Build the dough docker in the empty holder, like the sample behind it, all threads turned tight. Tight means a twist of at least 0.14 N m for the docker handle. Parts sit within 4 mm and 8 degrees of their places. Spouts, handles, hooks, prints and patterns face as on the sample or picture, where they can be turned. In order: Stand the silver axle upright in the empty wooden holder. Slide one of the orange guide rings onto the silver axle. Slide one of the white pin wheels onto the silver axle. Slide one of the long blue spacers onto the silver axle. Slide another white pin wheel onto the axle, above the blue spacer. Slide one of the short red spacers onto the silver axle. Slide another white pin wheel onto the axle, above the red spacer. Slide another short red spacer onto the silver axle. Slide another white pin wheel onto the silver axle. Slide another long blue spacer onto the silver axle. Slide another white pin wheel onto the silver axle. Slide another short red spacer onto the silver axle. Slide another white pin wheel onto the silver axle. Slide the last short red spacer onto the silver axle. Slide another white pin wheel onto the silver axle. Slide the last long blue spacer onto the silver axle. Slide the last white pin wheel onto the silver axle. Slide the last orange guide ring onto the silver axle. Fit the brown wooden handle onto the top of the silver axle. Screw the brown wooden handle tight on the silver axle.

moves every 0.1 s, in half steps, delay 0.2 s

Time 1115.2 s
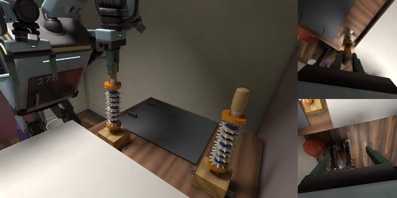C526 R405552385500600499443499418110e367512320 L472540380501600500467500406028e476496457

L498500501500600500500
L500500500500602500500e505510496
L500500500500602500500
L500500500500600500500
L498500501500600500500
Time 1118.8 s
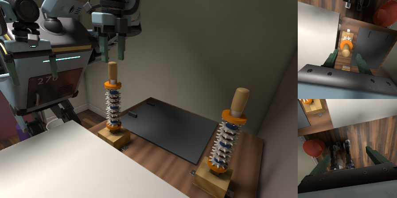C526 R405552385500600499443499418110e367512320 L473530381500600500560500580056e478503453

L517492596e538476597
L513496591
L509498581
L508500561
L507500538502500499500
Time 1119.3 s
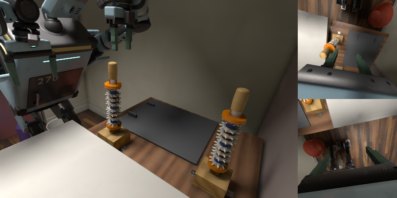C526 R405552385500600499444499417110e367512320 L476524403500600499560500580056e487498474

L503500516
hold
L500500500
hold
hold
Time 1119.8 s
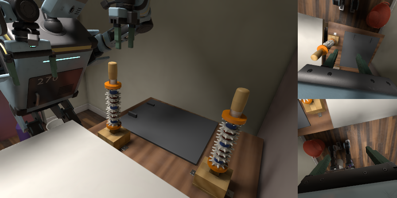C526 R405552385500600499443499418110e367512320 L478524412500600500560500580056e491499482

hold
hold
hold
hold
hold
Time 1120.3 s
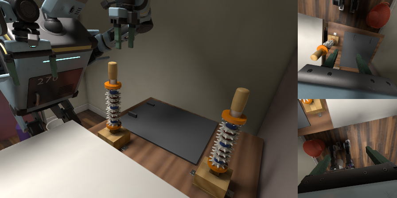C526 R405552385500600499443499418110e367512320 L478524412500600500560500580056e491499482

hold
hold
hold
hold
hold
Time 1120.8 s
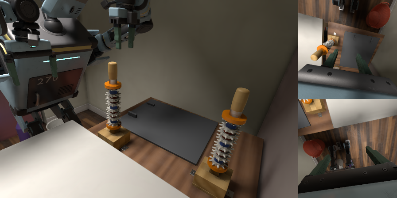C526 R405552385500600499443499418110e367512320 L478524412500600500560500580056e491499482

done
